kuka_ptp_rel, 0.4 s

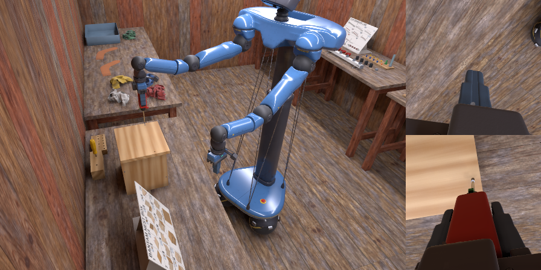R joints 13 74 34 0 -108 11, 732 -365 436, 1 -1 -100, -40 -92 0, 46. L joints -1 53 49 0 -102 -85, 707 205 276, 0 0 -100, -100 -6 0, 0. Torso joints 752. Base. Camera 1517 938 1300, -56 -58 -60, -72 69 2

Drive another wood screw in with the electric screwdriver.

R: PTP_REL {A1 -0.04, A2 -0.28, A3 0.28, A4 0.00, A5 0.00, A6 0.03}
R: GRIP(36.2)
